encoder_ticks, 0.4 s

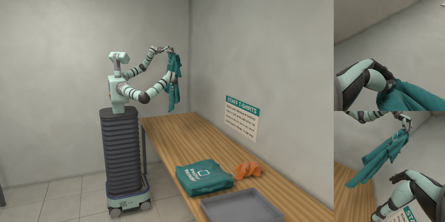R joints 36 80 -6 103 139 -73 -6, 450 -292 554, 24 35 -91, 52 74 42, 81, tips 13 -11 103, 18 89 104, 4 89 106. L joints 96 47 -35 92 65 -72 64, 550 49 823, 74 -34 -58, -53 24 -81, 0, tips 13 -38 102, 18 -43 104, 3 -48 104. Torso joints 425. Base. Camera -184 -2130 960, 28 91 -31, 95 -30 -1
2463,2958,1975,3220,3629,1215,1974,81,13,-11,103,18,89,104,4,89,106,3141,2578,1650,3096,2783,1226,2774,0,13,-38,102,18,-43,104,3,-48,104,425,0,0,2048

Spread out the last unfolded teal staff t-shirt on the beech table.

2463,2959,1976,3220,3629,1214,1974,81,13,-11,103,18,89,105,4,89,106,3138,2580,1652,3097,2782,1232,2769,0,16,-52,96,17,-35,100,3,-42,101,425,0,0,2048
